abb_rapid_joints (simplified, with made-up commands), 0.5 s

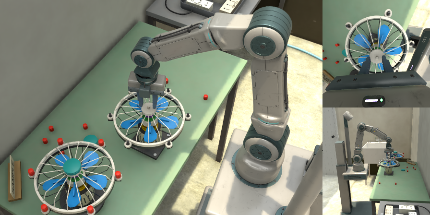R joints 6 6 6 118 -1 56 -101, 447 -3 217, 0 0 -100, -98 -20 0, 34. Torso joints 481. Base. Camera 97 746 1199, 24 -59 -77, -93 -37 0
MoveAbsJ [5.6,5.8,5.5,118.4,-0.7,55.7,-101.3], v10, fine, tool0;
g_MoveTo 33.6;
Set_torso [480.9];
Set_base [0.0,0.0,0.0];

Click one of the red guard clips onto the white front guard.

MoveAbsJ [0.5,17.4,7.9,101.0,-2.7,61.6,-92.8], v200, fine, tool0;
